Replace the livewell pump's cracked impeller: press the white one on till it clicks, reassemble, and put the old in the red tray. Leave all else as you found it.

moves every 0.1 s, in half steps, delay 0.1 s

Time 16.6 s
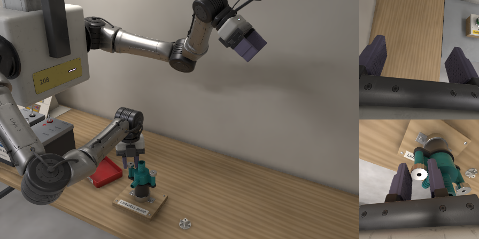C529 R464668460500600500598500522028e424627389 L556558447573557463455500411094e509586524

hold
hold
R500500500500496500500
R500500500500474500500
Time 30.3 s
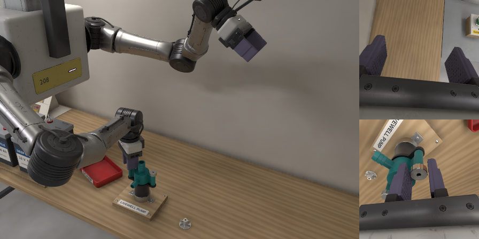C529 R464668460500600500459500591028e434608386 L556558447573557463455500411094e509586524

R500500500
hold
hold
R500500500500500500472
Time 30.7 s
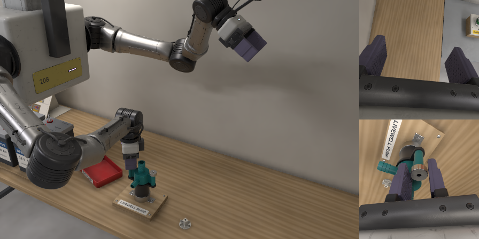C529 R464668460500600500479500598028e433609386 L556558447573557463455500411094e509586524

hold
hold
hold
R500500500500494500500
R500500500500466500500
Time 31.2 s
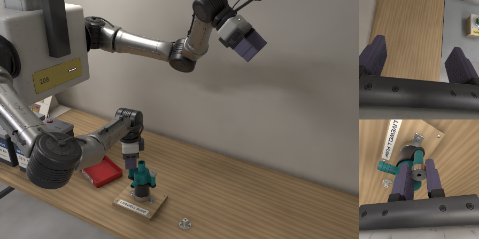C529 R464668460500600500479500598022e433609386 L556558447573557463455500411094e509586524

R500500500500436500500
R500500500500412500500
R500500500500398500500
R500500500500392500500e519462503
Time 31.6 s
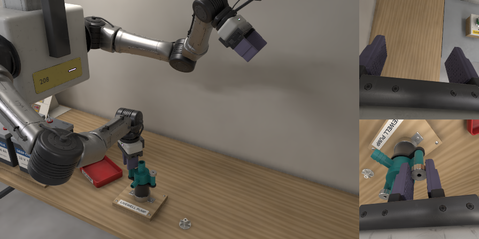C529 R464668460500600500439500580022e435605386 L556558447573557463455500411094e509586524

R500500500500390500500
R500500500500390500500
R500500500500390500500
R500500500500390500500
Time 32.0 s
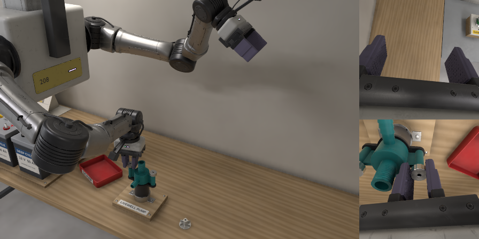C529 R464668460500600500402500520022e438598386 L556558447573557463455500411094e509586524

R500500500500390500500e517462511
R500500500500390500500
R500500500500390500500
R500500500500390500500
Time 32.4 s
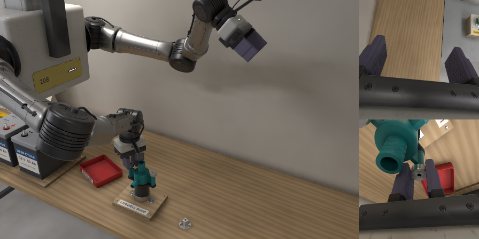C529 R464668460500600500426500432022e442590388 L556558447573557463455500411094e509586524

R500500500500390500500
R500498500500390500500
R499498501500390500500e515464516
R500496500500390500500
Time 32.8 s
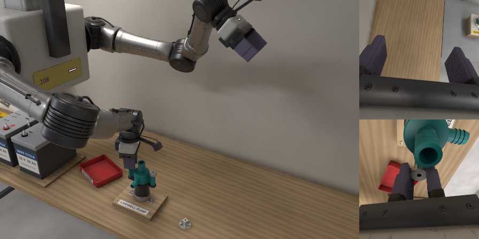C529 R464668460500600500501500400022e444585390 L556558447573557463455500411094e509586524

R500496500500392500500
R500496500501404499500
R500498500501422499500
R500498500500456500500
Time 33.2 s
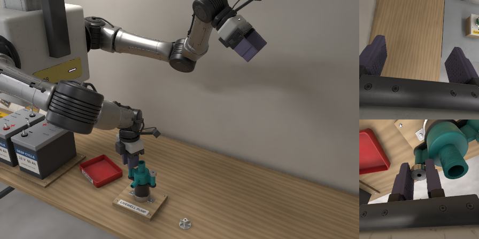C529 R464668460500600500572500431022e446578393 L556558447573557463455500411094e509586524

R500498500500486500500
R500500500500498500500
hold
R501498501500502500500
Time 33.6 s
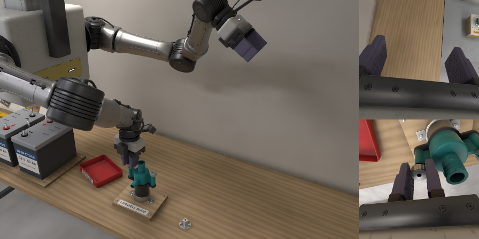C529 R464667460500600500584500446022e447577394 L556558447573557463455500411094e509586524

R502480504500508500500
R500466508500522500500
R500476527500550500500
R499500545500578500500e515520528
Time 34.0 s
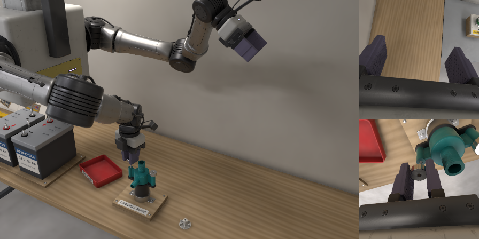C529 R465663461500600500577500436023e447575393 L556558447573557463455500411094e509586524

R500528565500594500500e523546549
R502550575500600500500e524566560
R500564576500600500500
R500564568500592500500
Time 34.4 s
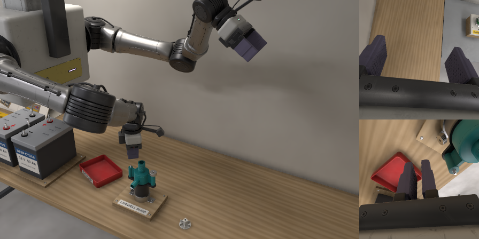C529 R465670476500600500516500401007e451584403 L556558447573557463455500411094e509586524

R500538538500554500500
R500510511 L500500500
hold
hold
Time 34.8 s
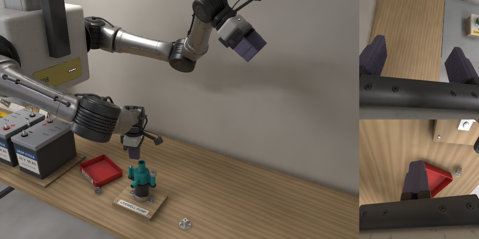C529 R465677483500600500483500401000e452595411 L556558447573557463455500411094e509586524

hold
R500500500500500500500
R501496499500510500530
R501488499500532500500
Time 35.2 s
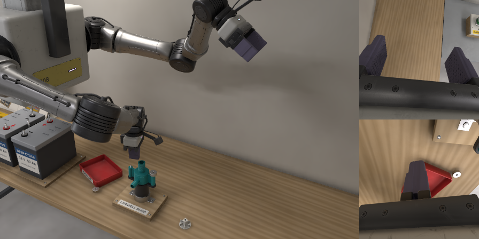C529 R465677483500600500482500402000e452595411 L556558447573557463455500411094e509586524

R501482496500560500500
R505476491500586500500
R508470486500602500500
R512466481500608500500e488502472
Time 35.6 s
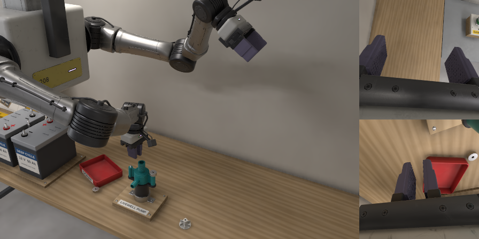C529 R466672482500600500436500423020e451596408 L556558447573557463455500411094e509586524

R515466475500610500500e488500472
R517466472500610500500e486502471
R517466472500608500500
R519468471500608500500
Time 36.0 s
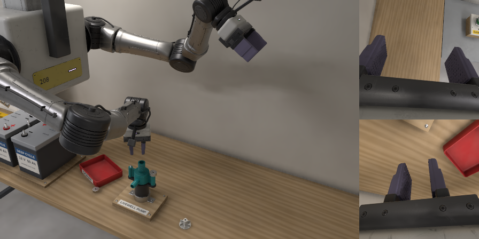C529 R469665476500600500400500496030e448597401 L556558447573557463455500411094e509586524

R520472467500610500500
R520472467500610500500e485504475
R520474467500610500500e486500477
R521476465500608500500
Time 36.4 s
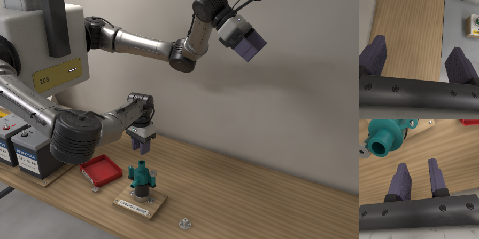C529 R473659470500600500423500564030e444598395 L556558447573557463455500411094e509586524

R523478464500608500500
R524482462500610500500
R524486462500610500500e485506481
R524492462500610500500
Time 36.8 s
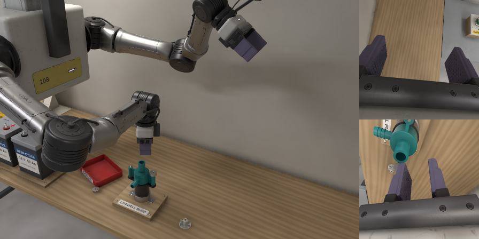C529 R478654461500600500506500600030e440600390 L556558447573557463455500411094e509586524

R521496465500608500500
R517504470500608500500
R516510474500608500500
R513518480500610500500e486526498
